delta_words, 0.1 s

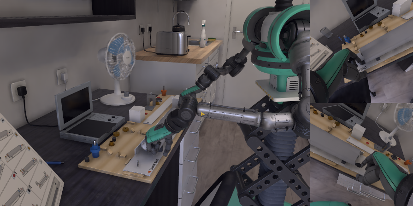R 153 460 1195, -6 98 -19, -94 1 35, 14, tips 15 27 124, 14 69 126, 6 44 74, -10 40 66, -22 39 59. L 16 458 803, 7 98 17, 94 -1 -33, 13, tips 15 -27 125, 15 -67 126, 6 -44 74, -10 -41 66, -22 -39 60. Base. Camera 511, 0 33 94, 100 0 0

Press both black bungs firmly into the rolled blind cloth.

R left 3 up 1 near 13 tipnear 1 ccw 1 close 1t500500500i501497500m500500500l500500500 L right 4 down 2 away 9 tipaway 1 cw 1 close 1t500500500i501500500m500500500r500500499l500500500
